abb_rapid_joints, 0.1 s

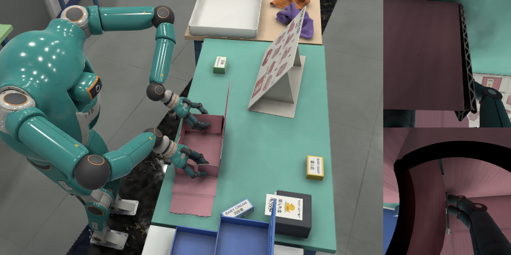R joints 86 48 -97 105 23 -64 15, 579 -125 31, 73 1 -68, 0 100 1, 0, tips 0 -7 145, 12 6 146, -12 7 146. L joints 92 44 -102 112 21 -77 26, 549 102 53, 78 5 -62, -6 100 1, 34, tips 0 25 145, 12 -27 147, -12 -24 146. Torso joints 466. Base. Camera 750 -878 1139, -17 64 -75, 98 19 -6
T_ROB_R: MoveAbsJ [86.4,48.3,-97.1,105.4,23.1,-63.7,14.7], vmax, fine, tool0;
T_ROB_R: g_MoveTo 0.0;
T_ROB_R: Set_thumb [0.0,-7.4,145.4];
T_ROB_R: Set_index [11.5,6.5,146.3];
T_ROB_R: Set_middle [-11.5,6.6,145.8];
T_ROB_L: MoveAbsJ [91.6,43.5,-102.4,112.0,20.6,-76.7,25.9], vmax, fine, tool0;
T_ROB_L: g_MoveTo 34.2;
T_ROB_L: Set_thumb [0.0,25.4,145.1];
T_ROB_L: Set_index [11.5,-27.5,146.8];
T_ROB_L: Set_middle [-11.5,-24.3,146.4];
Set_torso [466.4];
Set_base [0.0,0.0,0.0];

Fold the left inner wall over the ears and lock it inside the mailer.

T_ROB_R: MoveAbsJ [86.1,48.1,-97.3,104.9,22.8,-63.5,14.7], vmax, fine, tool0;
T_ROB_R: g_MoveTo 0.4;
T_ROB_R: Set_thumb [0.0,14.0,134.1];
T_ROB_R: Set_index [11.5,-17.0,132.7];
T_ROB_R: Set_middle [-11.5,-8.6,138.5];
T_ROB_L: MoveAbsJ [91.4,43.5,-102.5,111.8,20.6,-76.6,25.9], vmax, fine, tool0;
T_ROB_L: g_MoveTo 33.1;
T_ROB_L: Set_thumb [0.0,24.9,144.9];
T_ROB_L: Set_index [11.5,-24.0,146.1];
T_ROB_L: Set_middle [-11.5,-24.6,146.5];
